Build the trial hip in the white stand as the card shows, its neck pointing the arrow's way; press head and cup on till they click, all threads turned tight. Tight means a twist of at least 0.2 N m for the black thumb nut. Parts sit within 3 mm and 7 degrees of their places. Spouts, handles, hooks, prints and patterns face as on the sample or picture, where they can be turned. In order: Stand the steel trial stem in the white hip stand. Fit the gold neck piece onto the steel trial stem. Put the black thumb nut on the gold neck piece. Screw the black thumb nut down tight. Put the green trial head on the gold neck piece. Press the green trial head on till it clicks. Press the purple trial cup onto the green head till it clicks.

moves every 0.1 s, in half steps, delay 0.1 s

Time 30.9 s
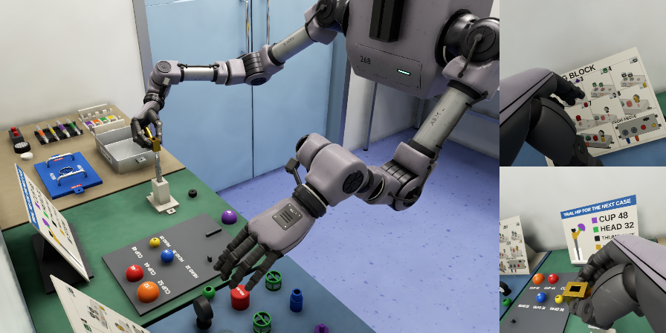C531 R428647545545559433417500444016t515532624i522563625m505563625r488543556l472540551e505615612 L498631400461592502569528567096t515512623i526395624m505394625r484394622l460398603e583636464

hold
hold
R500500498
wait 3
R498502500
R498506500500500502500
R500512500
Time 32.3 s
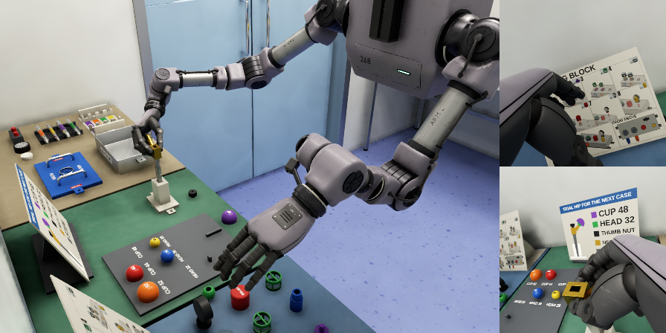C531 R428654545545560433418499443016t515532624i522563625m505563625r488543556l472540551e505617610 L498631400461592502569528567096t515512623i526395624m505394625r484394622l460398603e583636464

R500536500500500502500
R500528500
R500518500
R498508500
hold
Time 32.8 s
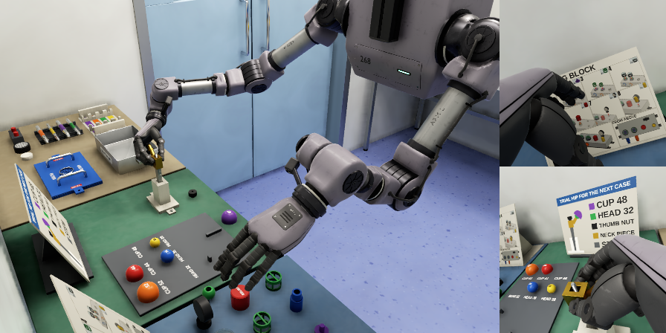C531 R428662545544560433418498443016t515532624i522563625m505563625r488543556l472540551e504619605 L498631400461592502569528567096t515512623i526395624m505394625r484394622l460398603e582636464

hold
R502502500
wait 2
Rt504530487i499483493m500484492
R500502500t501511497i500494498m500494498
Rt500499500i500501500m500501500
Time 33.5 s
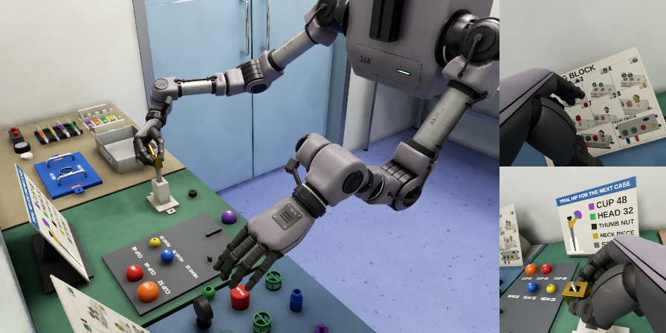C531 R428662545544560433418498444016t516532624i522563625m505563625r488543556l472540551e504619605 L498631400460592502569528567096t515512623i526395624m505394625r484394622l460398603e583636464

hold
Ri500501500m500501500
Rt500500499i500501500m500501500
Rt500498500i500503500m500503500
Rt500496500i500504500m500504500
Ri500503500
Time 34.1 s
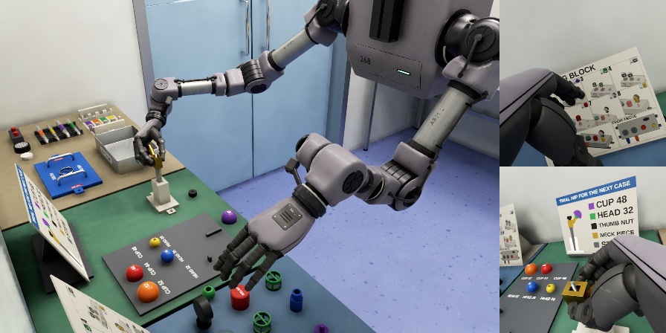C531 R428662545544560433418498444022t516529624i522566625m505566625r488543556l472540551e504619605 L498631400461592502569528567096t515512623i526395624m505394625r484394622l460398603e583636464

Ri500501500m500501500r500499502l500499502
Ri500499500m500499500r500499505l500499504
Rr500497506l501498505
Rr500498506l500499505
Rt499500500r500499505l500499504
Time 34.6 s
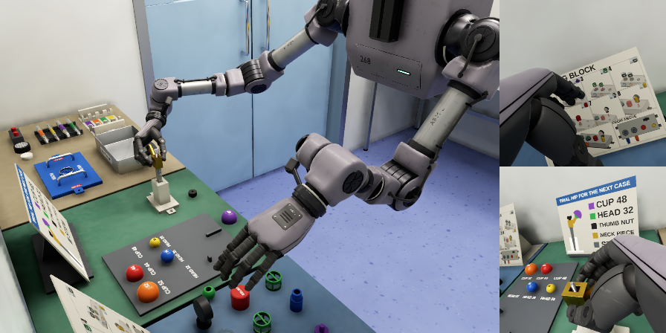C531 R428662545544560433418498444027t516526624i522568625m505568625r489541560l473538555e504619605 L498631400460592502569528567096t515512623i526395624m505394625r484394622l460398603e582636464

R498498502
R496494506t500498500i500503500m500503500r500500502
R491486516t500497500i500504500m500504500l500500501
R483478527t500498500i500502500m500502500
R478472539502498502500t500496500i500504500m500504500
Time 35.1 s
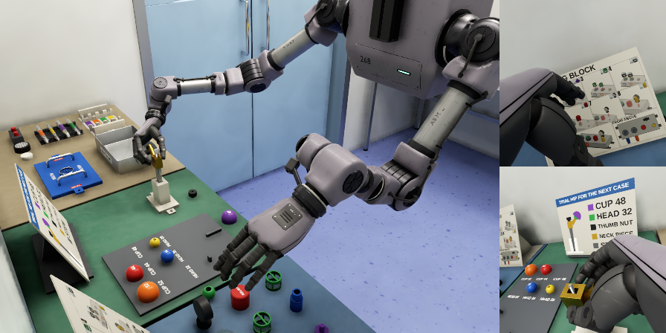C531 R427661546544560433417498444031t515524624i523570625m505570625r489540566l473538559e503618606 L498631400461592502569528567096t515512623i526395624m505394625r484394622l460398603e583636464

R474470549506496504500t500495500i500505500m500505500
R474476557512494508500
R474484563519490513500
R479496565523486517500
R484502561525484519500
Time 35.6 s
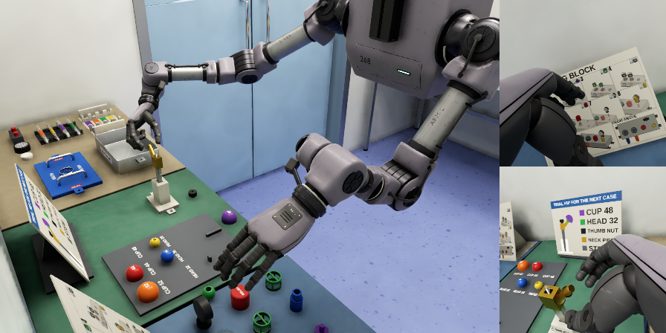C531 R420655560543568441420498440042t515519624i523575625m505575625r489540566l473538559e497611607 L498631400460592502569528567096t515512623i526395624m505394625r484394622l460398603e583636464

R492508552525484519500
R502514540525484521500
R521524517523484521500
R540534496523482523500
R555542478519482523500
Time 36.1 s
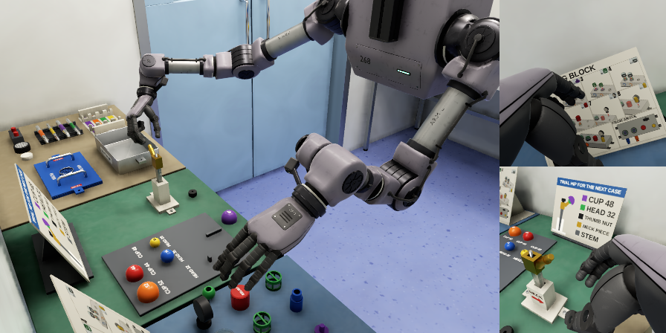C531 R419658573535586463430498428042t515519624i523576625m505575625r489540566l473538559e497609609 L498631400460592502569528567096t515512623i526395624m505394625r484394622l460398603e583636464

R563544465517482523500
R568548459517482525500
R568548459517482523500
R570548459517480523500
R566548459517480523500
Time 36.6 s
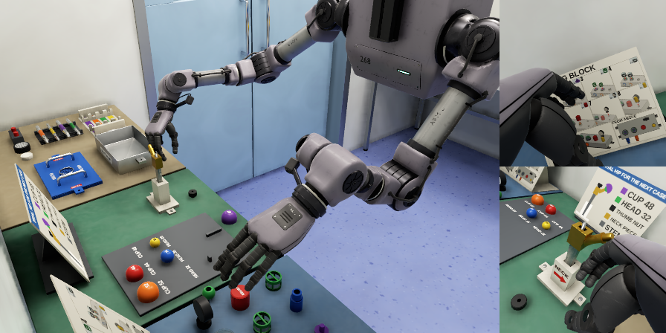C531 R435671565519597484444497417042t515519624i523576625m505575625r489540566l473538559e514618621 L498631400461592502569528567096t515512623i526395624m505394625r484394622l460398603e583636464

R561550464515484521500
R553552466513486520500
R541552470511490514500
R527548475506494508500
R515536483502496504500
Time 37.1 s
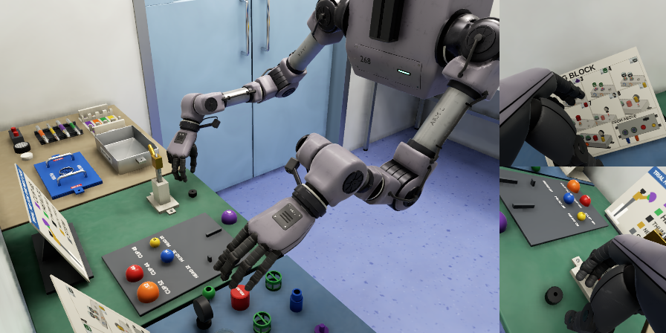C531 R449685557502600499457500410042t515519624i523576625m505575625r489540566l473538559e528630618 L498631400461592502569528567096t515512623i526395624m505394625r484394622l460398603e582636464

R506526490
hold
hold
R500500500
hold
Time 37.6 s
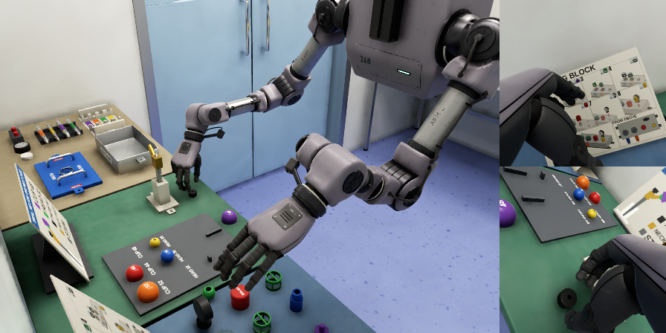C531 R451690554500600500458500409042t515519624i523576625m505575625r489540566l473538559e531634613 L498631400460592502569528567096t515512623i526395624m505394625r484394622l460398603e583636464

Rt500501500i500498500m500498500
R502504500t500504500
R502510498t500501500i500499500
R504518494502500500500t500501500i500499500m500499500
R504522494t501509498i500494499m500495498r500501499l500500499
R504522496t500500501i500499500m500499500r500500501l500500501
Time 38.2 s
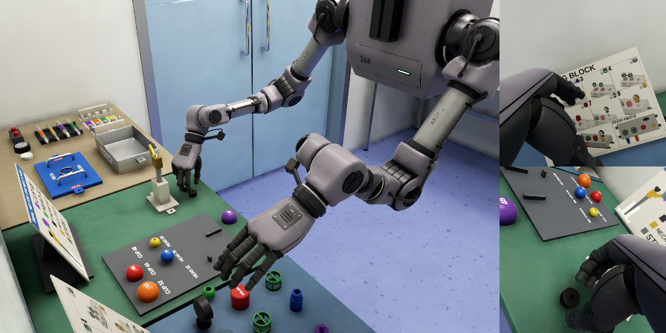C531 R452692554500600500458500409038t515521624i523574625m505573625r489540566l473538559e532635611 L498631400461592502569528567096t515512623i526395624m505394625r484394622l460398603e583636464

R502520498t500502500i500499500m500498500r500500501l500499500
R500516500t500497501m500501501l500500501
R500510500t500499500
R500504500
hold
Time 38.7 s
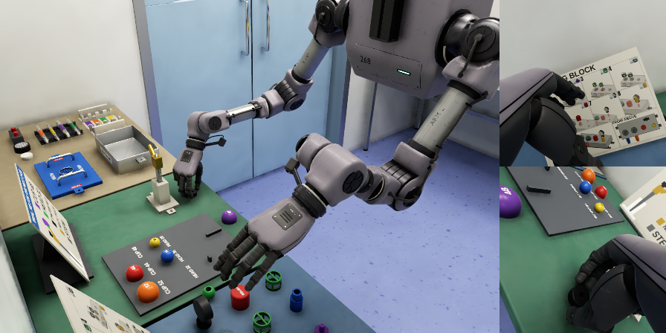C531 R452697553500600500458500409034t515523624i523571625m505571625r489540566l473537560e533637609 L498631400460592502569528567096t515512623i526395624m505394625r484394622l460398603e583636464

Rl500500499
Rt500503500i500497500m500497500
Rt500507500i499494500m500493500
Rt500510500i499491500m500490500
Rt500504500i500496500m500495500
Rt500498500i500498500m500500499
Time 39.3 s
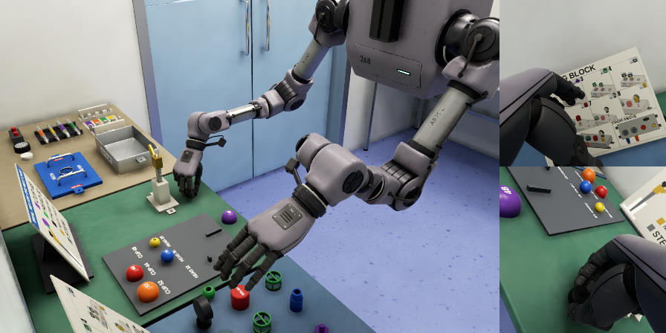C531 R452697553500600501458500409022t515528625i522565625m505565626r489540566l473537559e533637609 L498631400460592502569528567096t515512623i526395624m505394625r484394622l460398603e583636464

Rt502519494i499492497m500491496r500500498l500500499
Rt504537484i499483494m500482492r500500497l500500497
Rt507548473i498476490m500476488r500500497
Rm500475487r500500497l500500498
Rt506542476r500500497l500500498
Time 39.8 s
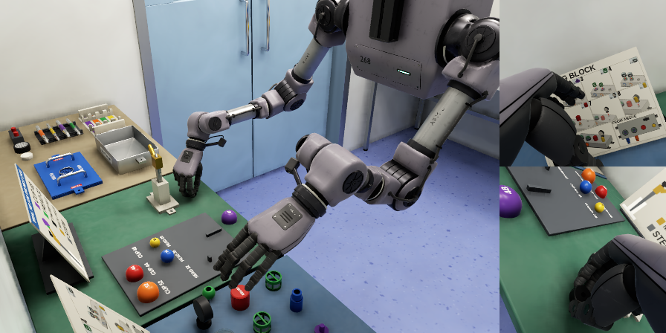C531 R452697553500600501458500409017t515532623i522563625m505565625r489540563l473538557e533637609 L498631400460592502569528567096t515512623i526395624m505394625r484394622l460398603e583636464

Rt504536483i498481493m500478490r500500497l500500498
Rt503529488i499485495m500482492r500500497l500500498
Rt502526489i499487495m500483492r500501497l500501498
Rt502524491i499488496m500484494r500501497l500501498
Rt502522492i499489496m500486494l500501498
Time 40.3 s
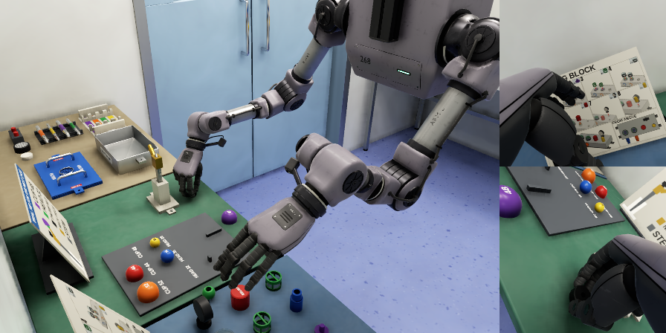C531 R452697553500600501458500409018t515531624i522563625m505565625r488541558l473538553e533637609 L498631400460592502569528567096t515512623i526395624m505394625r484394622l460398603e583636464

R500496500t502522492r500501498l500501498
R500490500i499490497
R500478500t502523492r500502499l500501499
R500460502500496500500t502525491i499489497m500485494
R498440502500492500500t502526490i499488496
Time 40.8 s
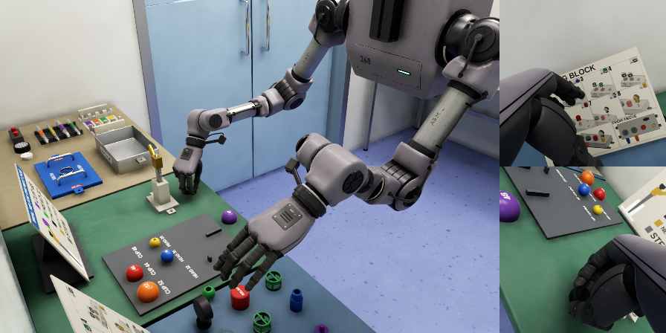C531 R452694553500600500458500409018t515530624i522563625m505564625r488543556l472540551e533636610 L498631400461592502569528567096t515512623i526395624m505394625r484394622l460398603e583636464

R498424504500486500500l500501500
R498414504500482498500t503525491
R498406504500478498500t504528488i499487495m500483492
R490406500500476500500t504531486i499485494m500482491
R482408497498476500500t505535484i499484493m500480490
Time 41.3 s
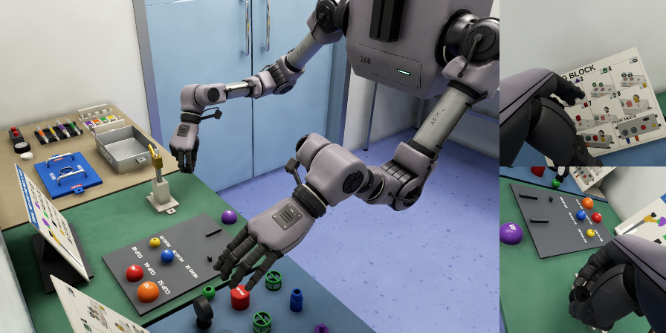C531 R452672554500600501473501404018t515531624i522562625m505564625r488543556l472541551e526626620 L498631400460592502569528567096t515512623i526395624m505394625r484394622l460398603e583636464

R470412493498474498500
R457416488500472498500t505536483i499483494m500479490
R445426480500472500500i499484494m500480490
R441446474500472500500t504533486i499485495m500481491
R439464472500472498500t503526490i499489496m500484493
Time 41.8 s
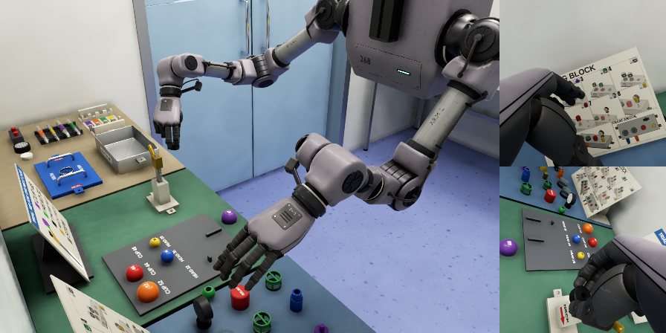C531 R441651551499600500497500400017t515531624i522562625m505564625r488543556l472541551e510618616 L498631400460592502568528567096t515512623i526395624m505394625r484394622l460398603e582636464

R441482470500474500500t504529488i499487495m500483492
R451496474500480500500t504531487i499486495m500482492
R469504481502486500500t504532486i499485495m500481491
R481504487
R492502494500498502500
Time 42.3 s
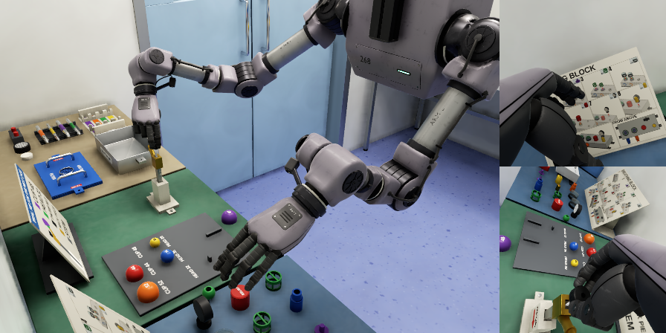C531 R429648544500600500516500401017t515531624i522562625m505564625r488543556l472541551e497617591 L498631400460592502568528567096t515512623i526395624m505394625r484394622l460398603e582636464

hold
R500500502500500500500
R500500500t504531487i499486495m500482492
hold
R500502500
